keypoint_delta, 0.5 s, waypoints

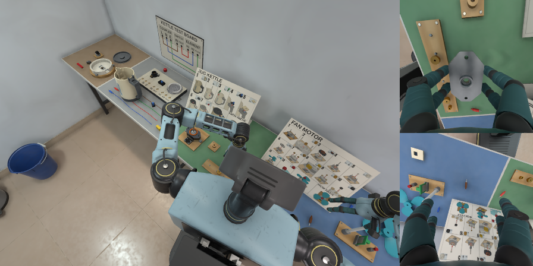R 575 750 151, -2 100 9, -89 -6 44, 112, tips 19 -66 131, 19 66 131, -19 66 131, -19 -66 131. L 201 907 465, 2 100 0, 73 -1 69, 53, tips 19 34 131, 19 -35 131, -19 -35 131, -19 34 131. Base. Camera 1020, 2 83 56, 100 -2 0

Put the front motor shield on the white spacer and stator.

R500500500499499500499500500t500500500i500500500m500500500r500500500 L336449639484500494513499509t500490499i500515498m500517497r500485498
